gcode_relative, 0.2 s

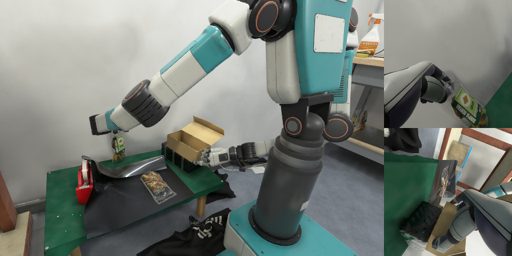R 348 121 97, 92 21 -34, -22 97 0, 58, tips 15 -6 122, 16 101 119, 7 33 70, -8 28 65, -16 31 56. L 624 438 172, 44 -18 -88, -81 34 -47, 0, tips 20 -50 119, 24 -64 123, 5 -47 122, -8 -30 73, -16 -30 64. Camera -304 608 622, 76 -49 -42, -51 -86 6

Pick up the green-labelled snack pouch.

T1 G91 G1 X0.0 Y0.0 Z0.0 A0.0 B0.0 C0.0 S43.1
T2 G91 G1 X-2.1 Y0.5 Z25.8 A0.0 B0.0 C0.0 S0.1
T2 M100 (thumb) -0.2 0.7 1.2
T2 M100 (ring) 0.1 0.6 -2.1
T2 M100 (little) 0.0 0.3 -1.3
